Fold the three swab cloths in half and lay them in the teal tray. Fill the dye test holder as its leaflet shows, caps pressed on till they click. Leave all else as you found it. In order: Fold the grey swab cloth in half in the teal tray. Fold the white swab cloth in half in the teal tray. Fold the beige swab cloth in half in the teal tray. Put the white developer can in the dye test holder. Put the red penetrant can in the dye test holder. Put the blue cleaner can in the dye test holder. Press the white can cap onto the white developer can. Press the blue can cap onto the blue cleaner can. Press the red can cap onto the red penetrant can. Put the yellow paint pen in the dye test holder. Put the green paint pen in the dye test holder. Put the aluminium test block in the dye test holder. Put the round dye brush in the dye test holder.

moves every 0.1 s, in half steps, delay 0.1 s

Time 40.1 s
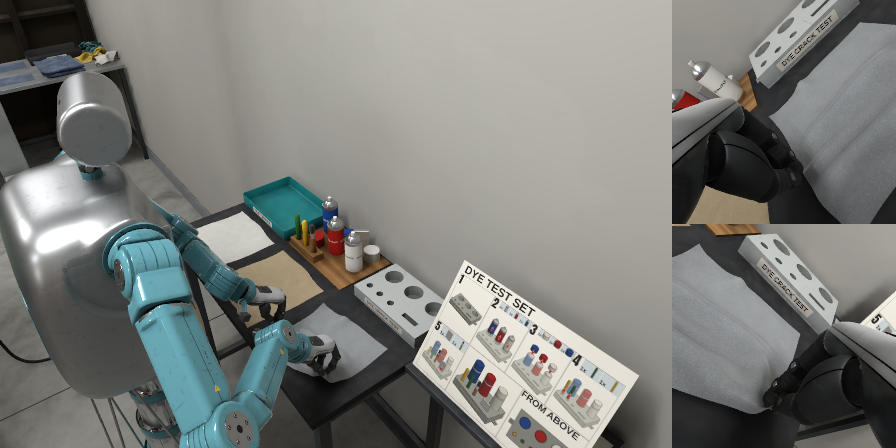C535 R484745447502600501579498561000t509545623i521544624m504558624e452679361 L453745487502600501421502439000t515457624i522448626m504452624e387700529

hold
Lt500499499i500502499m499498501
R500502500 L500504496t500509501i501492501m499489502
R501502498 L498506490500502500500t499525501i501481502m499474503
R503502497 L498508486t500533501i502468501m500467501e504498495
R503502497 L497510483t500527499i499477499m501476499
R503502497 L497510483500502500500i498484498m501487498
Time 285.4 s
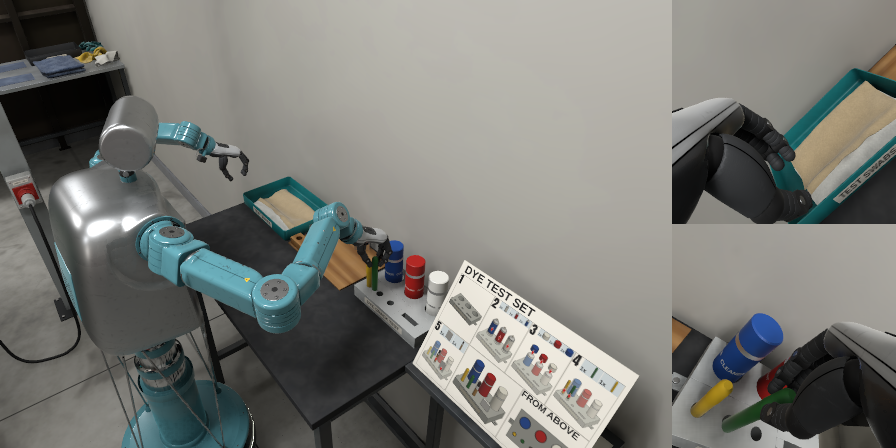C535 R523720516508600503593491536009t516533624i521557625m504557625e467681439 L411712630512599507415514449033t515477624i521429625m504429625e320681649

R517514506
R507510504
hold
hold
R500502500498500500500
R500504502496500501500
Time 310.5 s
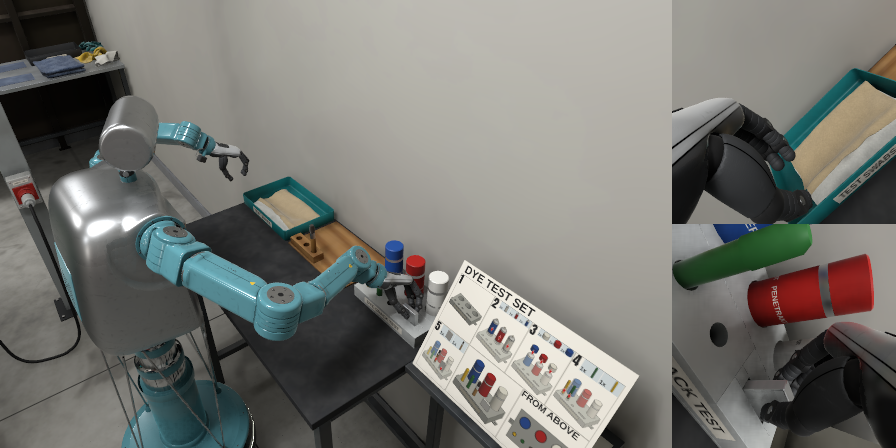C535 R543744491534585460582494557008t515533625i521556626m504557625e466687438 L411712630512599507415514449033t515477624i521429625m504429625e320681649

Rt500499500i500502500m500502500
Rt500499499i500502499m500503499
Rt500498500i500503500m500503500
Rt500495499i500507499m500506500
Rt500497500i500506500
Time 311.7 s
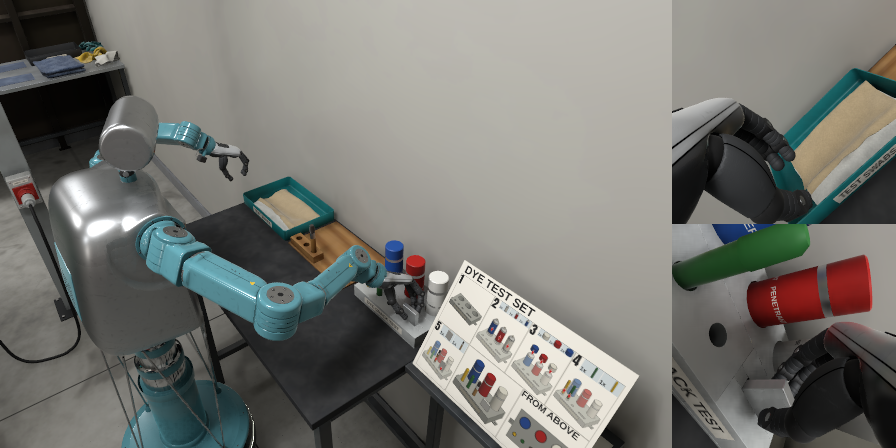C535 R542741491535585460582494557021t515528625i521564625m504565625e466686438 L411712630512599507415514449033t515477624i521429625m504429625e320681649

R490454498
R482452498503502503500
R473452500507502504500
R466454507509502506500
R462458516511504507500e494478488
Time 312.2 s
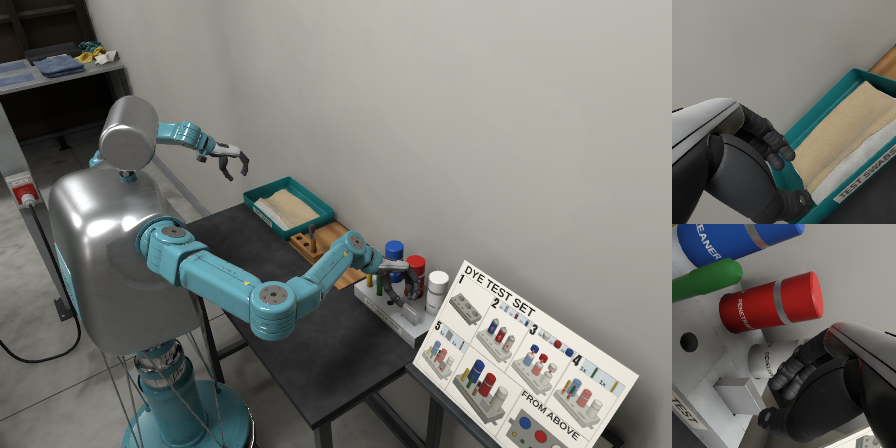C535 R537729491533587463582493556021t515528625i521564625m504565625e463682433 L411712630512599507415514449033t515477624i521429625m504429625e320681649

R458466530513506507500e502482500
R456472541514508509500e508494512
R453476547516510512500
R450476548516510510500
R450476550516510510500
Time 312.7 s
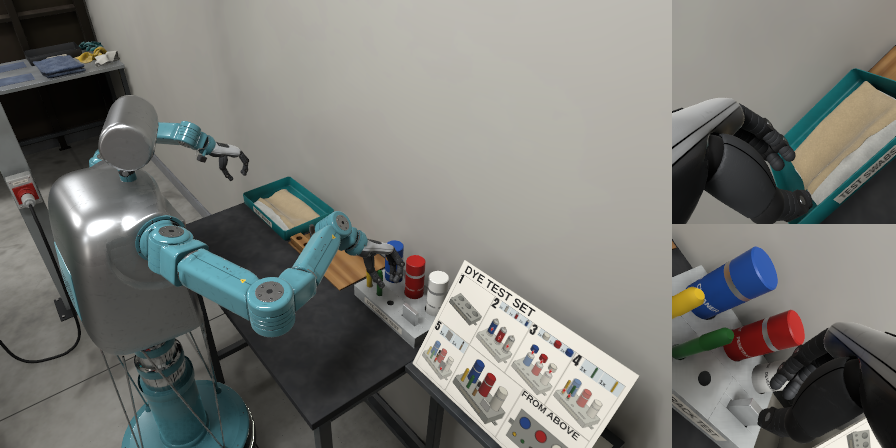C535 R525721501523593473587493550021t515528625i521564625m504565625e465680435 L410712630512599507415514449033t515477624i521429625m504429625e320681649

R451476554516510510500
R452484559515510507500
R453492563513510505500
R454498568511510505500
R454500568511510505500e525504553
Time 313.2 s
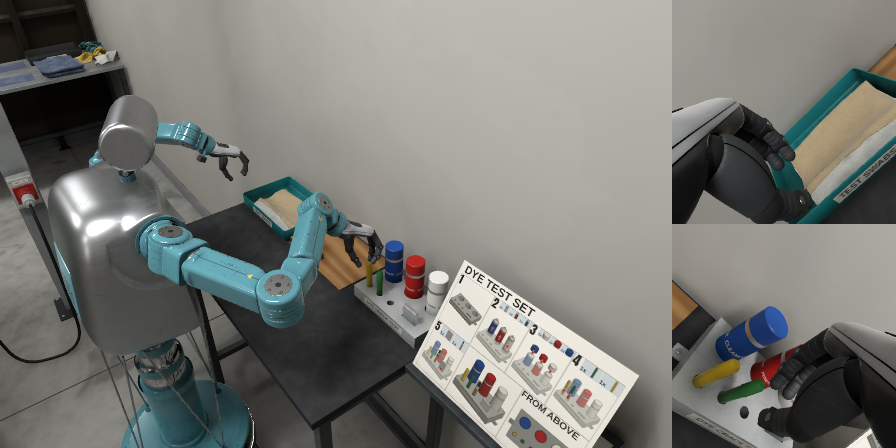C535 R512717518515598485591492540021t515528625i521564625m504565625e470682445 L410712630512599507415514449033t515477624i521429625m504429625e320681649

R454500568511512505500e524502557
R454500568509512504500
R456500566509510504500
R457500564512510503500
R457500564512510503500
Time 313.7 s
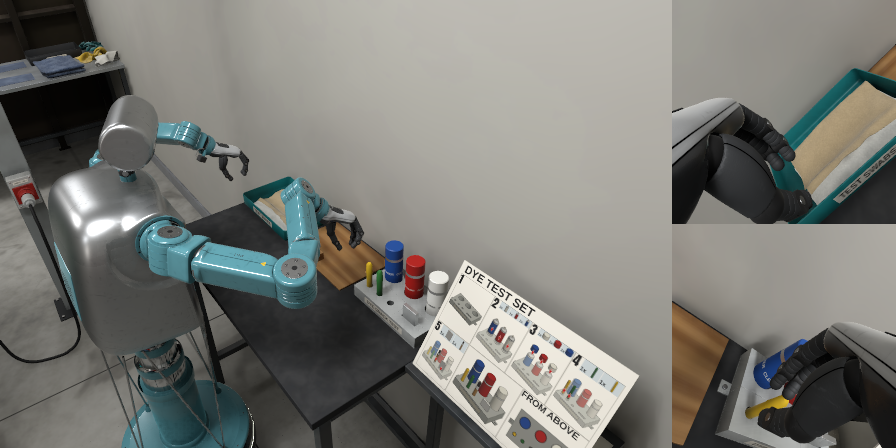C535 R499717536510599493595492530021t515528625i521564625m504565625e476684461 L411712630512599507415514449033t515477624i521429625m504429625e320681649

R457500562509510504500
R460500561509508504500e508504565
R460500559510508502500e504502562
R461500557510508502500
R463502555509508504500
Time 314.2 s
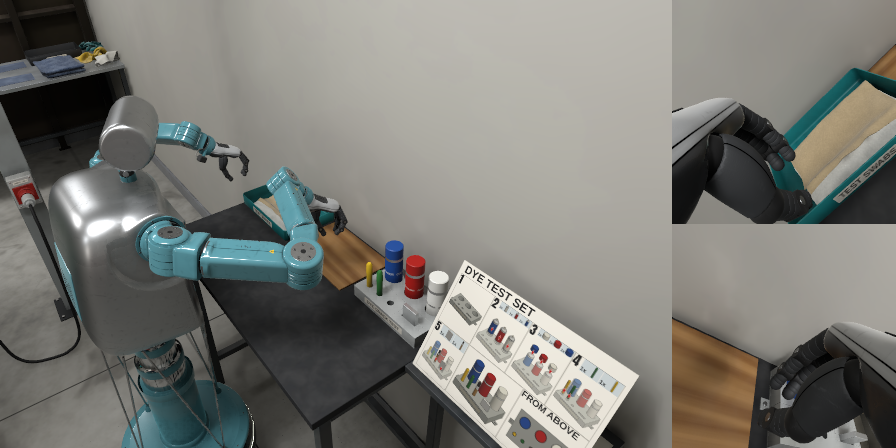C535 R488717553508600502597492521021t515528625i521564625m504565625e477686478 L411712630512599507415514449033t515477624i521429625m504429625e320681649

R466506550507508504500e498496555
R469508546506508501500e497484551
R472508543506506499500e496480546
R472510541504506501500e494480544
R476512535504504501500e493480539
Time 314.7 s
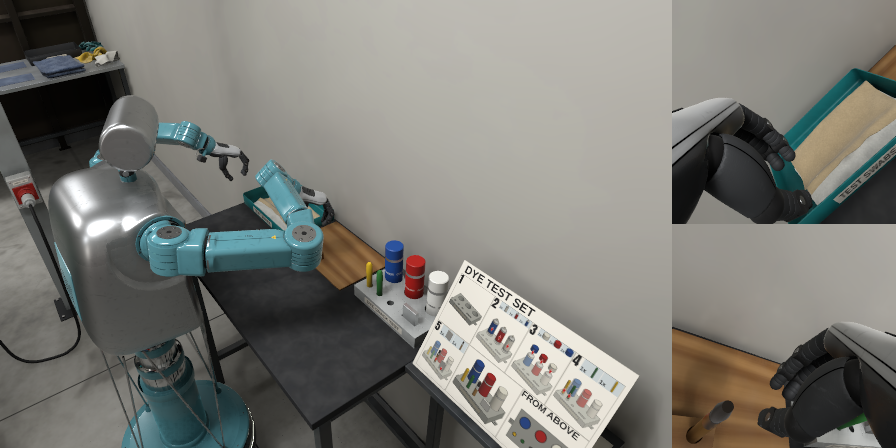C535 R480719566506600507599493513021t515528625i521564625m504565625e476683492 L410712630512599507415514449033t515477624i521429625m504429625e320681649

R481510531504504501500e495480530
R490508518e498488516
R497502505
hold
hold
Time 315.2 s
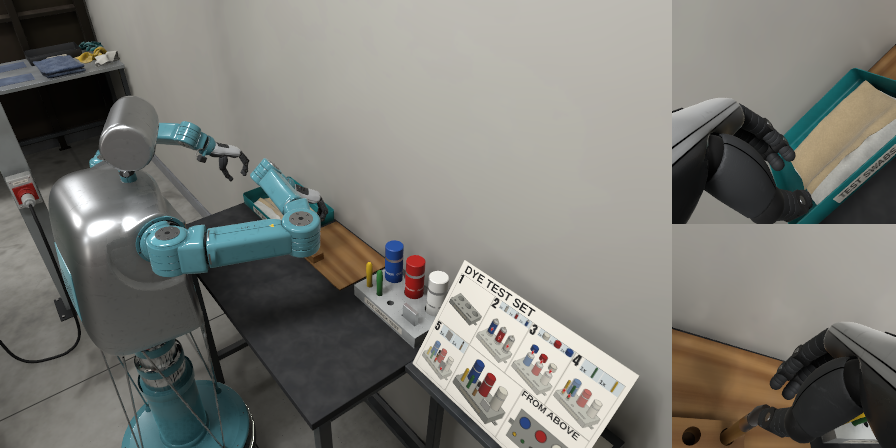C535 R476721571506599509599493511021t515528625i521564625m504565625e476680496 L411712630512599507415514449033t515477624i521429625m504429625e321681649

R500512500t500498500i500502500m500502500
R500524500t500494500i500507500m500507500
R500534500
R500538500
R500540500
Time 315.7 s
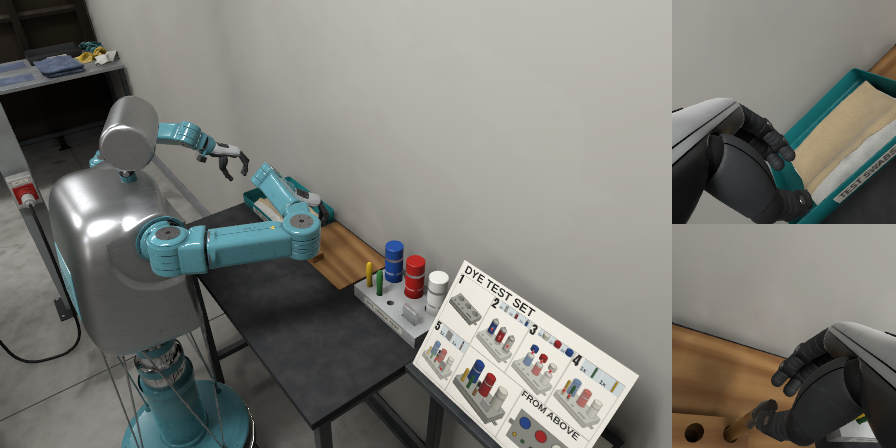C535 R476726571506599509599493511032t515523625i521570625m504571625e475683496 L411712630512599507415514449033t515477624i521429625m504429625e320681649

R500538500
R500534500
R500528500
R500516500
hold
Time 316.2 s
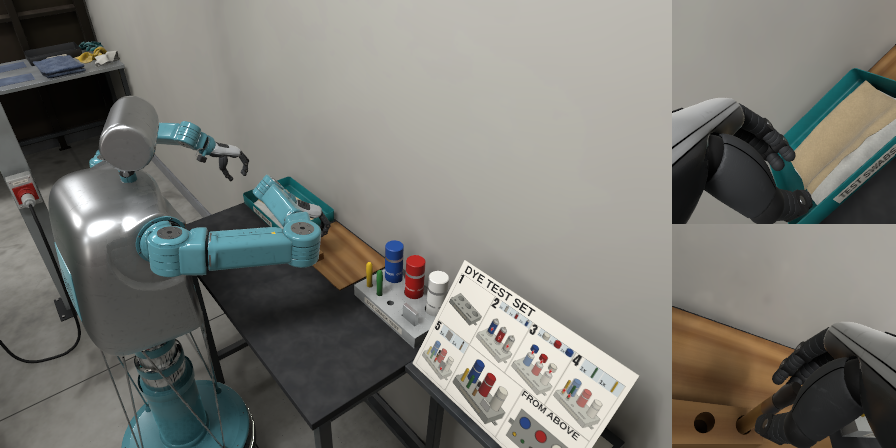C535 R476735571506599509599493511034t515523625i521571625m504572625e475688496 L411712630512599507415514449033t515477624i521429625m504429625e320681649

hold
hold
Rt500507500i500495500m500495500
hold
Rt500507500i500494500
Rt500506500i500494500m500495500
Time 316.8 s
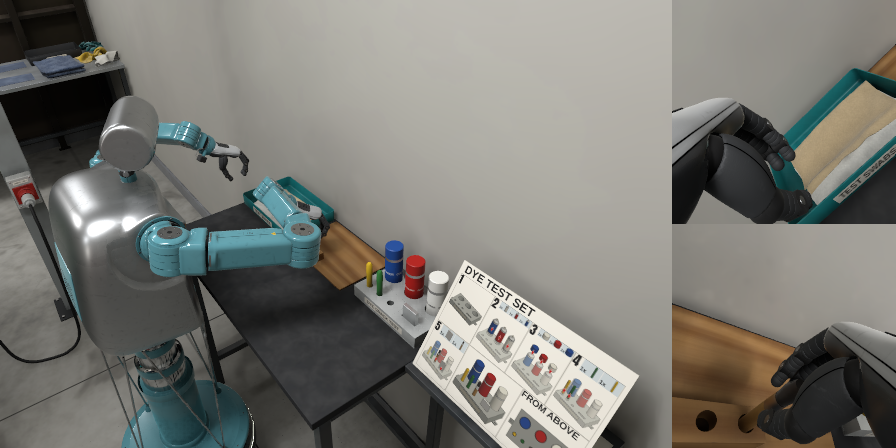C535 R476735571506599509599493511023t515529625i521566626m504567625e475688496 L411712630512599507415514449033t515477624i521429625m504429625e321681649

Rt500505500i500494500m500495500
Rt500505500i500494500m500495500
Rt500505500i500494500m500495500
Rt500505500i500494500m500495500
Rt500501499i500494499m500498500
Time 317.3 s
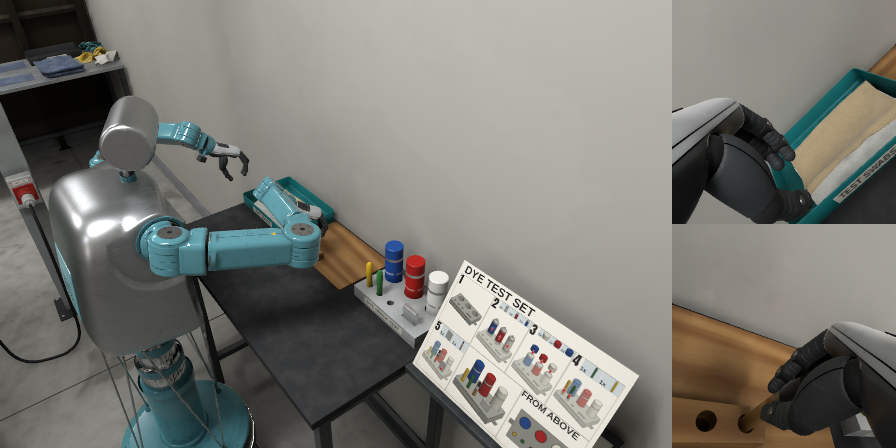C535 R476735571506599509599493511010t515535625i522558626m504561626e475688496 L411712630512599507415514449033t515477624i521429625m504429625e321681649

Rt500506498i499497498
Rt501511496i499495497m501498498
Rt501516495i499494497m501497498
Rt501512496i499494498
hold
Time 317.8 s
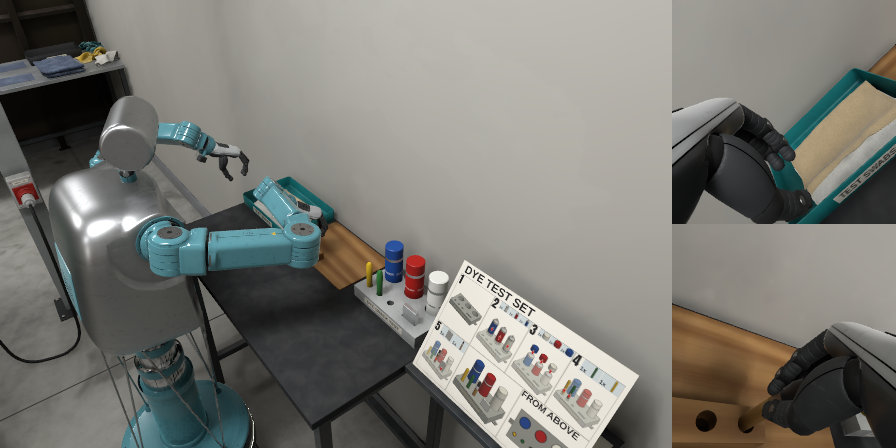C535 R476735571506599509599493511007t515537624i521557625m504562625e475688496 L411712630512599507415514449033t515477624i521429625m504429625e321681649

Rt501510497m500495498
Rt501508498i500495499
hold
R500494500m500496498
R500480500
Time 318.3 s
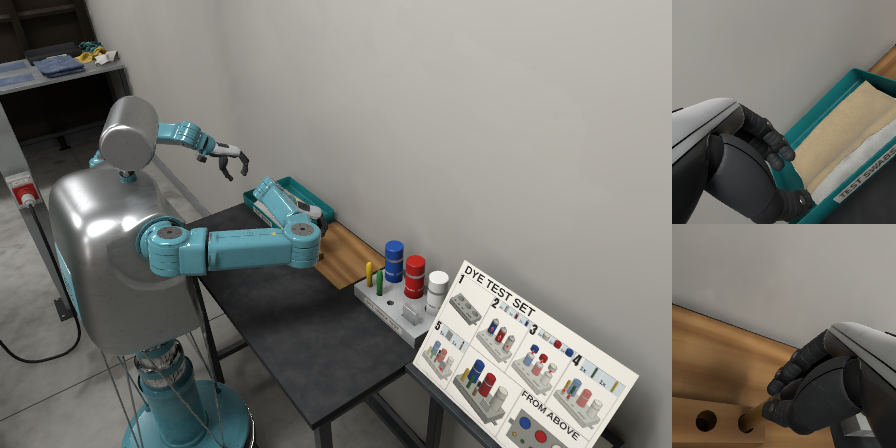C535 R476735571506599509599493511007t515536624i521557625m504561625e475688496 L411712630512599507415514449033t515477624i521429625m504429625e321681649

R500468500e502478500
R500464500e502476502
R503462497e502478498
R504464493e503480495
R510468484
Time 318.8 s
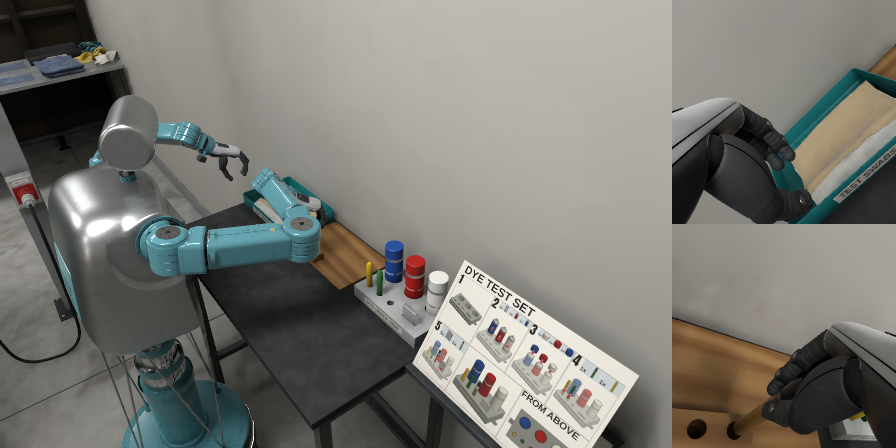C535 R477725571506599509599493511007t515536624i521557625m504561625e476682495 L411712630512599507415514449033t515477624i521429625m504429625e320681649

R517478471500502500500
R523486460500504500500
R527488455500504500500
R529488451500504500500
R530490449500504500500
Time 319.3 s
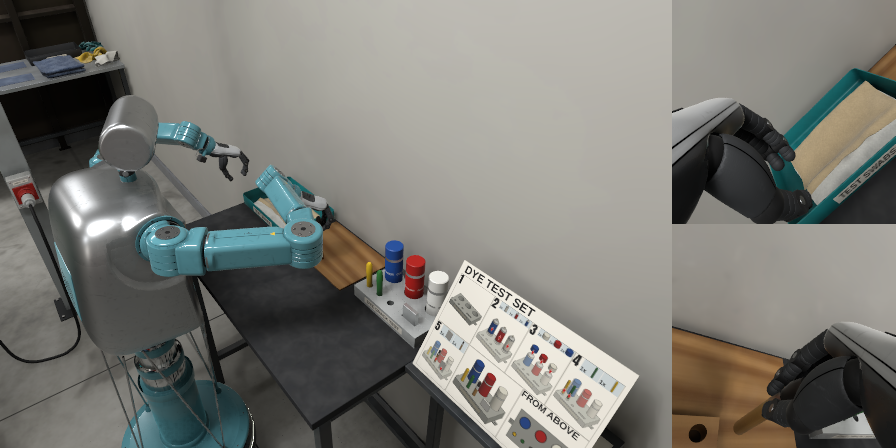C535 R483721560506599509599493508007t515536624i521557625m504561625e477681484 L411712630512599507415514449033t515477624i521429625m504429625e320681649

R532494450498504500500
R534498450498506500500e502492447
R536498449500506500500e498492444
R537498447500506500500e497494442
R537498445500506500500
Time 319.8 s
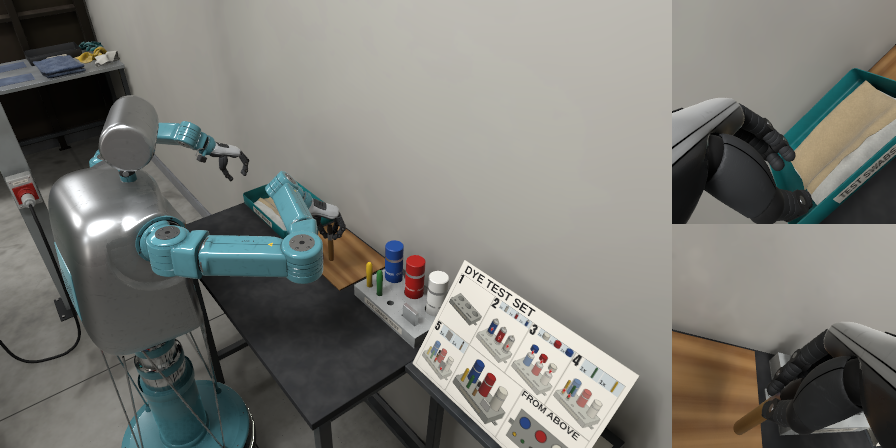C535 R492720546507599509600493503007t515536624i521557625m504561625e477679469 L411712630512599507415514449033t515477624i521429625m504429625e320681649

R539498445500506500500
R539498447500506500500
R537498445500506500500
R537498445500506500500
R537498447500506500500
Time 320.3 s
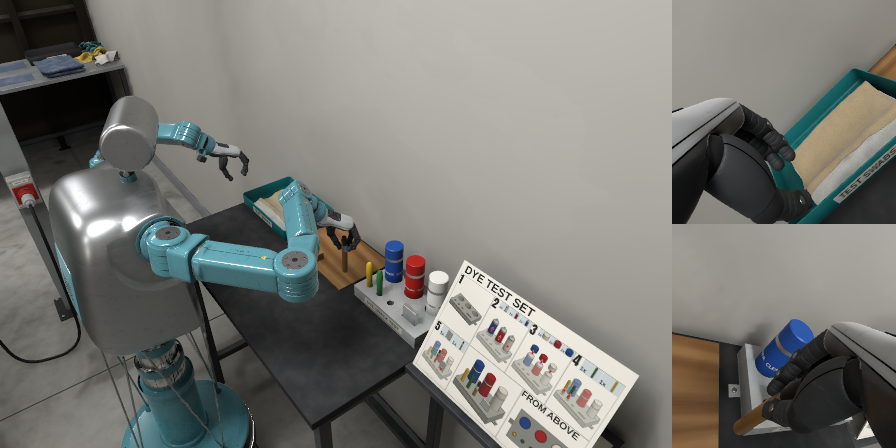C535 R502719531507599508600493498007t515536624i521557625m504561625e474679454 L411712630512599507415514449033t515477624i521429625m504429625e320681649

R537498447500506500500
R537498447498508500500
R538500449498508500500e484490462
R537500453500508500500
R537498453500506498500
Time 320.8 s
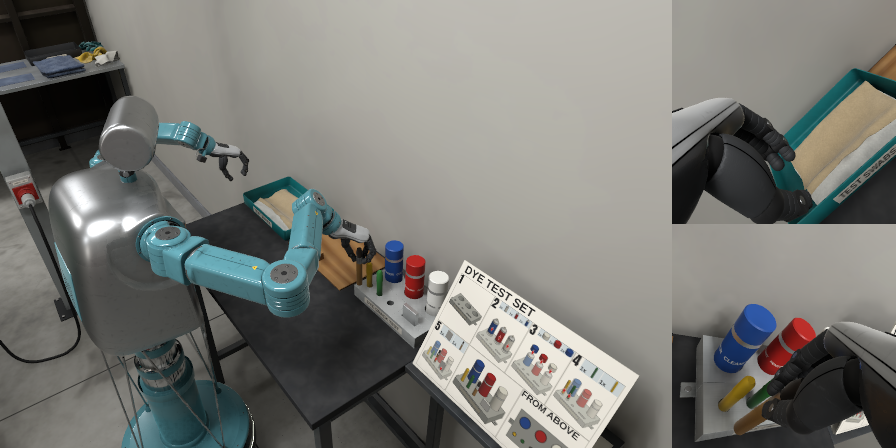C535 R512719517507599507599493491007t515536624i521557625m504561625e470678444 L411712630512599507415514449033t515477624i521429625m504429625e320681649

R537500455500506498500
R536500459500506500500
R539502466500506500500
R540506476500504500500
R543510483500504500500
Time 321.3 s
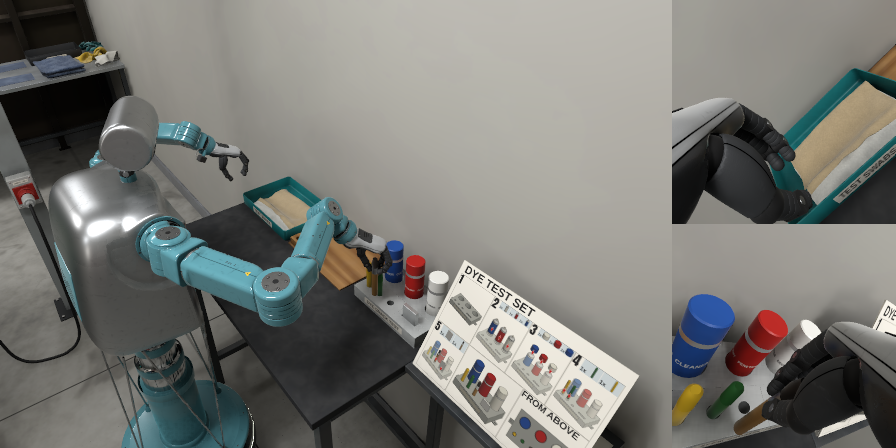C535 R522719507508599507599493486007t515536624i521557625m504561625e467678439 L410712630512599507415514449033t515477624i521429625m504429625e320681649

R541510491
R536512496
R528516502
R519520506
R511516505
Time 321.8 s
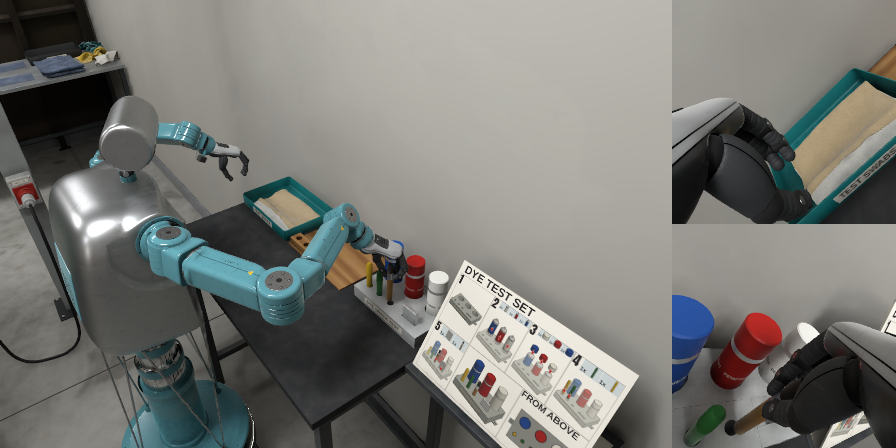C535 R531723507508599507599493485007t515536624i521557625m504561625e469679441 L411712630512599507415514449033t515477624i521429625m504429625e320681649

R503508503
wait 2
R500500500
R500502500
R500502502
R497504503498502498500
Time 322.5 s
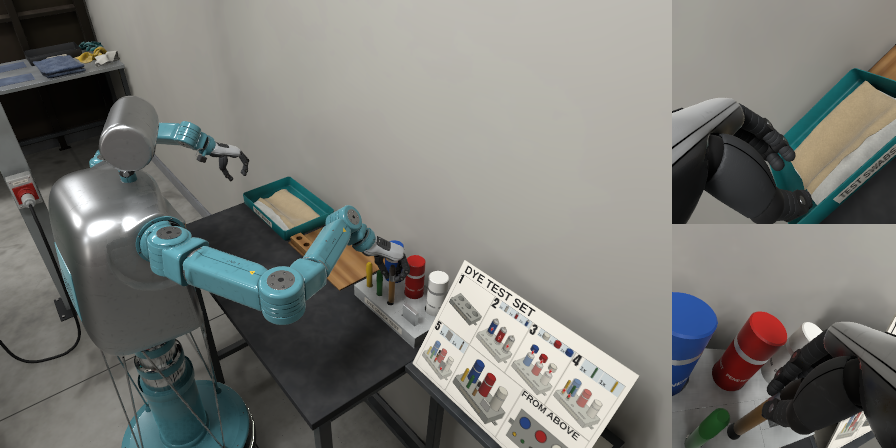C535 R532725507508599507599493485007t515536624i521557625m504561625e469680442 L411712630512599507415514449033t515477624i521429625m504429625e321681649

R495506503t500508497m501496499
R495506503
R498506502
hold
hold
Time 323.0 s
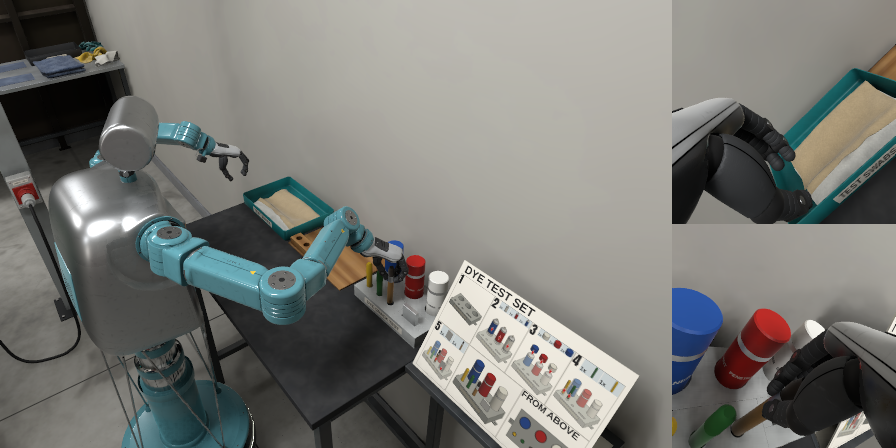C535 R531726508509599506598492484007t515536624i521556625m504561625e469680442 L411712630512599507415514449033t515477624i521429625m504429625e320681649

hold
R500500500498500500500
R502500502496500499500
R502502502497500497500
hold
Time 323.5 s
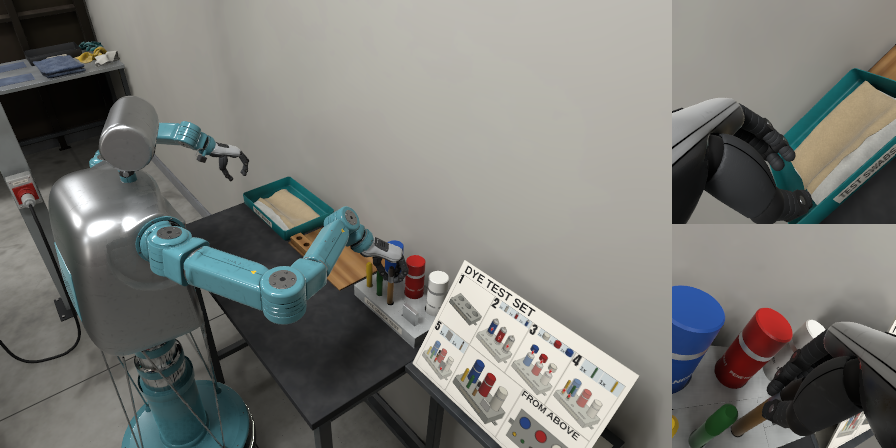C535 R531726508510599504598491485007t515536624i521556625m504561625e469680443 L411712630512599507415514449033t515477624i521429625m504429625e320681649

R500502500498500500500
R500500500
hold
hold
R500502500
R500506500
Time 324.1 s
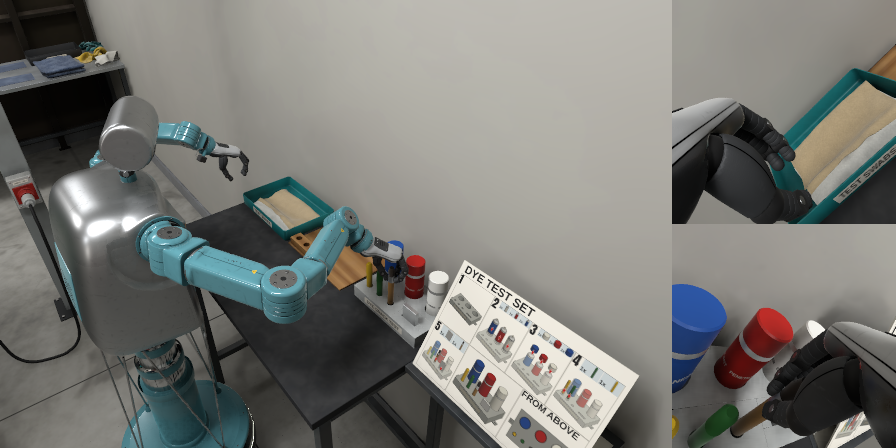C535 R531727508511599504598490485007t515536624i521556625m504561625e469680443 L411712630512599507415514449033t515477624i521429625m504429625e320681649

R500510498
R500514498
R500518500
R500520500
R500520500
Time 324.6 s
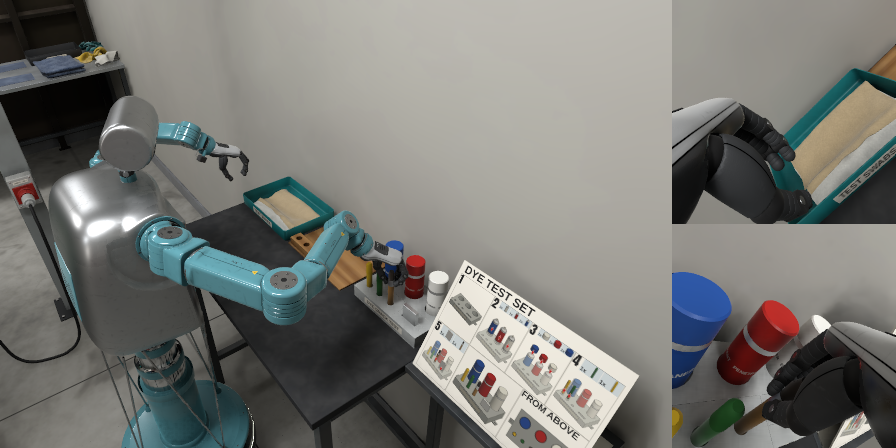C535 R531731508511599504598490485007t515536624i521556625m504561625e469682443 L411712630512599507415514449033t515477624i521429625m504429625e320681649

R498520500
R498518500
R500514500
R502510500
R500508500
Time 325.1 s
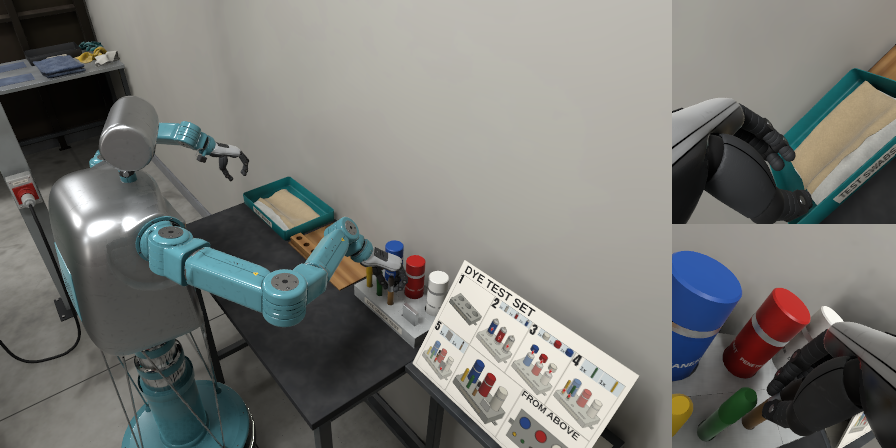C535 R531735508511599504598490485007t515536624i521556625m504561625e469683444 L411712630512599507415514449033t515477624i521429625m504429625e320681649

hold
R500502500
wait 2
Rt501506499i500497499m500497499
Rt500502500i500499500m500499500
Rt500499500i500501500m500501500
Ri500501500m500501500
Rt500498500i500502500m500502500
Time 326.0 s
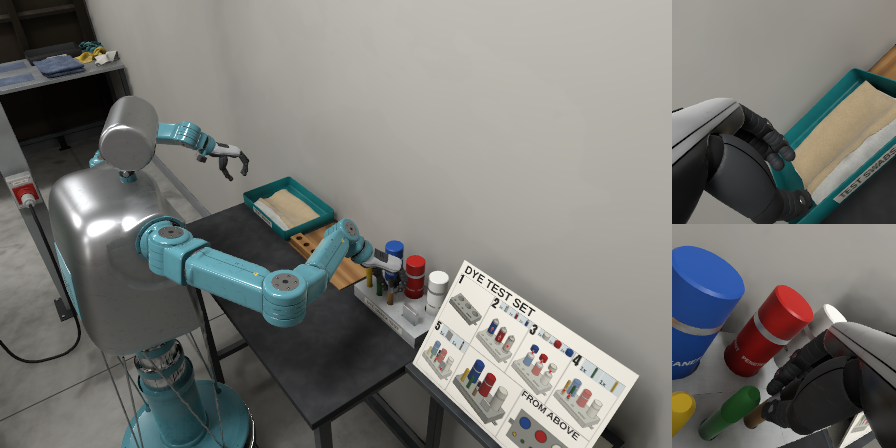C535 R531735508510599504598490485010t515535625i522557626m504562626e469683444 L410712630512599507415514449033t515477624i521429625m504429625e320681649

Rt500498500i500503500m500503500
Rt500494500i500508500m500506500
Rt500489500i500512500m500510500
Rm500507500
Rm500502500
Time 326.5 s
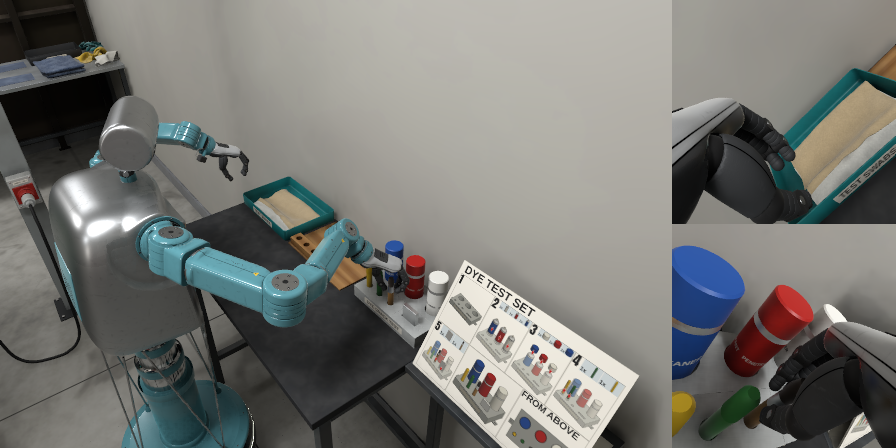C535 R531736508510599504598490485027t515527625i522567626m504571626e469683444 L411712630512599507415514449033t515477624i521429625m504429625e320681649

hold
hold
hold
hold
hold
R500484500e499488496
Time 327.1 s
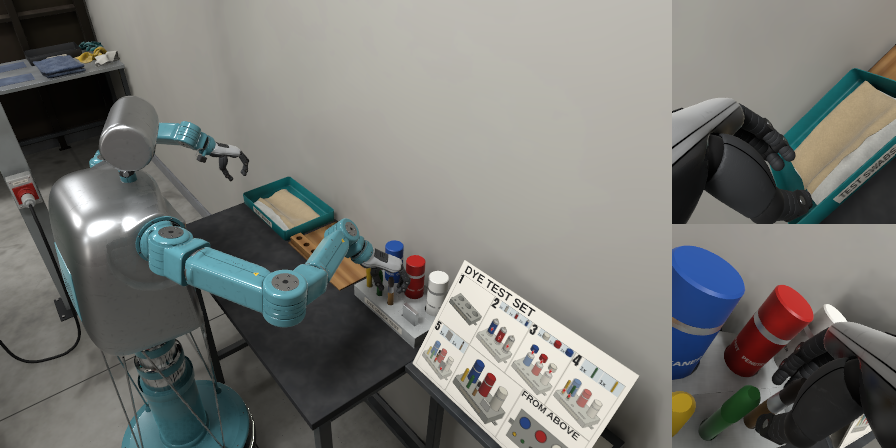C535 R531736508510599504598490485033t515523625i522571626m504571626e469683444 L411712630512599507415514449033t515477624i521429625m504429625e320681649

R500466500
R500454500
R498450500
R495446495
R491444486
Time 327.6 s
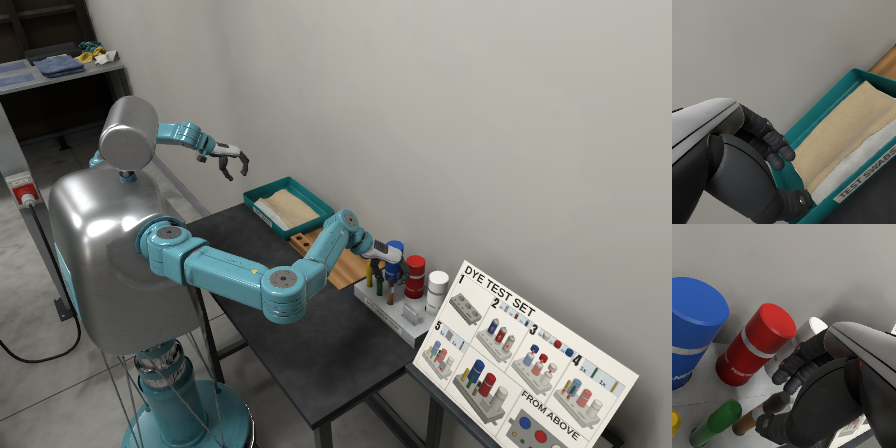C535 R531725508511599504598490485033t515523625i522571626m504571626e469679443 L411712630512599507415514449033t515477624i521429625m504429625e320681649

R482448471
R472454459500498500500
R467466447500496500500
R464476443500492502500
R464484441500490502500
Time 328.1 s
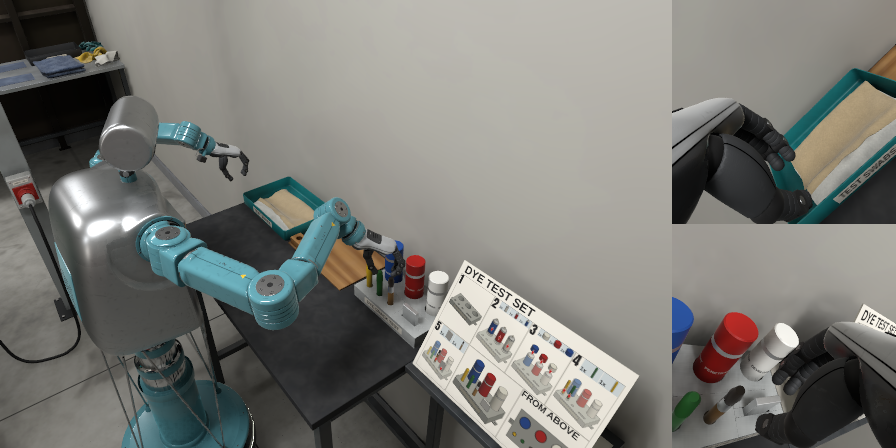C535 R524714498511599504599490487033t515523625i522571626m504571626e462676431 L411712630512599507415514449033t515477624i521429625m504429625e320681649

R466488441500490502500
R466492441499490504500
R468492443499490504500
R471492448500490502500
R474492453500490502500
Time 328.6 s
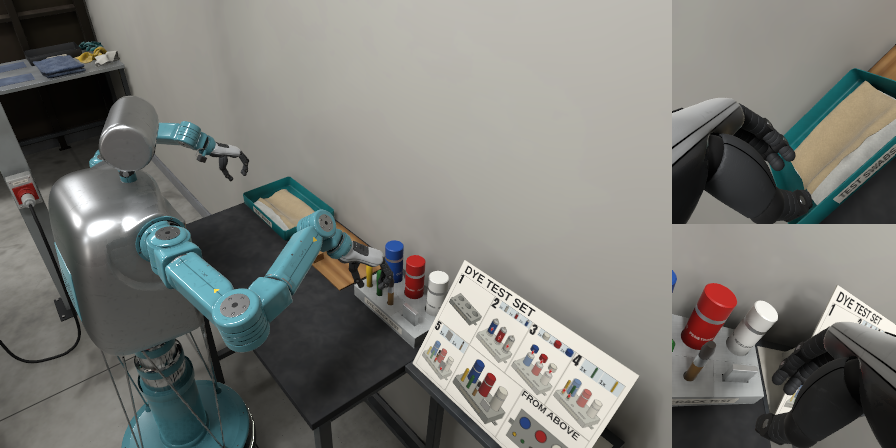C535 R515711482509600504600492497033t515523625i522571626m504571626e447674417 L411712630512599507415514449033t515477624i521429625m504429625e320681649

R476494460500492502500
R481494467502494502500
R488496481e477506485
R495498493
hold
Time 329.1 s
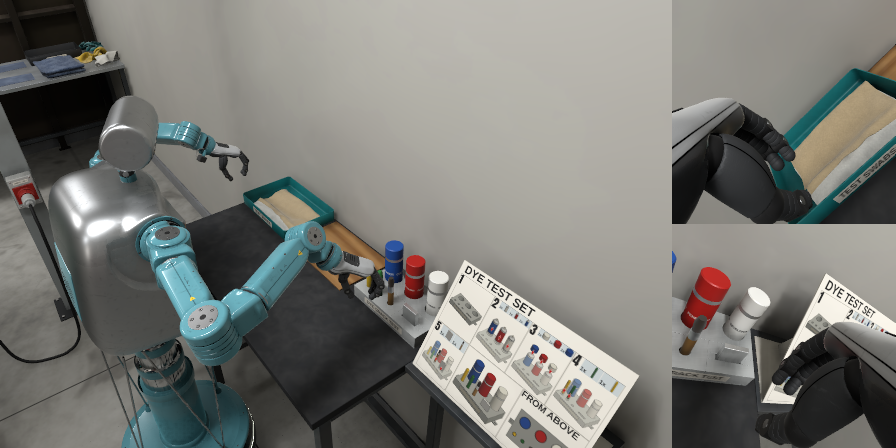C535 R510709474507600506600493502033t515523625i522571626m504571626e439674412 L410712630512599507415514449033t515477624i521429625m504429625e320681649

hold
hold
hold
hold
hold
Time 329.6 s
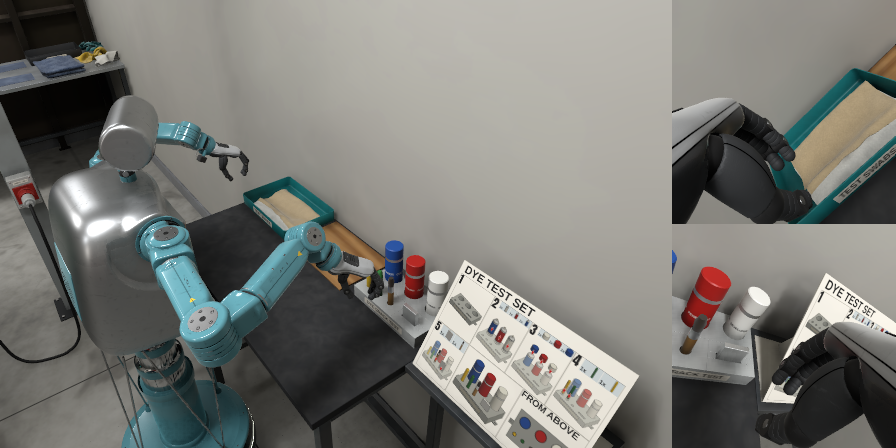C535 R510709474507600505600493502033t515523625i522571626m504571626e439674412 L411712630512599507415514449033t515477624i521429625m504429625e320681649

hold
hold
hold
hold
hold
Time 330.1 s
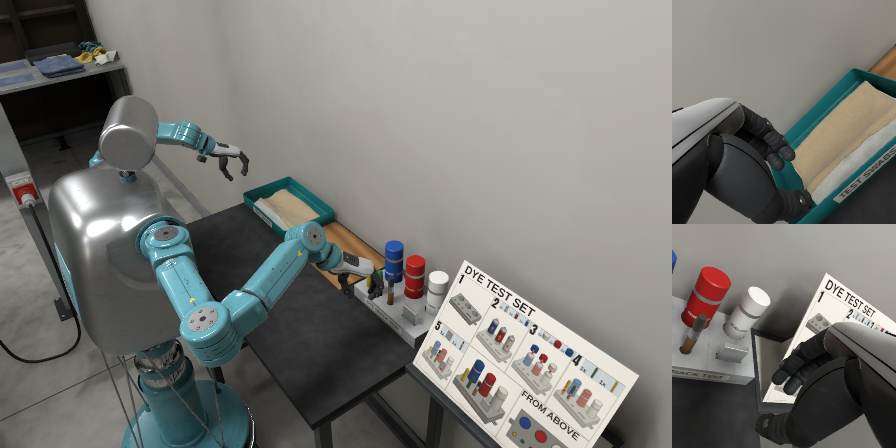C535 R510709474507600505600493502033t515523625i522571626m504571626e439674412 L411712630512599507415514449033t515477624i521429625m504429625e320681649

done
